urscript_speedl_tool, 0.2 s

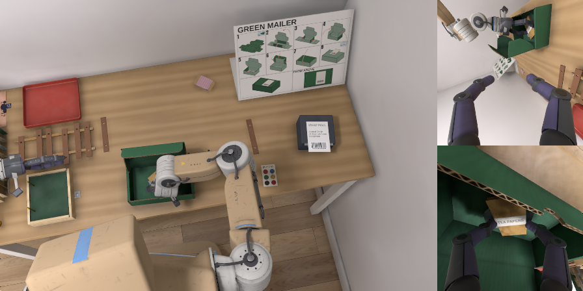R -198 1410 389, -19 93 32, -85 0 -53, 51, tips 0 -32 146, 0 35 146. L -476 1187 390, 90 33 27, -38 92 13, 57, tips 0 37 146, 0 -36 147. Base. Camera 1438, 0 94 35, 100 0 0

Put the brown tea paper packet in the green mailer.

speedl(in_tool([0.000, 0.001, 0.001, 0.00, 0.00, 0.00]), a=5) # right
rq_move(182) # right
set_thumb([0.000, -0.020, 0.006]) # right
set_index([0.000, 0.029, 0.008]) # right
speedl(in_tool([0.000, 0.000, 0.000, 0.00, 0.00, 0.00]), a=5) # left
rq_move(138) # left
set_thumb([0.000, 0.000, 0.000]) # left
set_index([0.000, 0.000, 0.000]) # left
set_base([0.000, 0.000, 0.00])
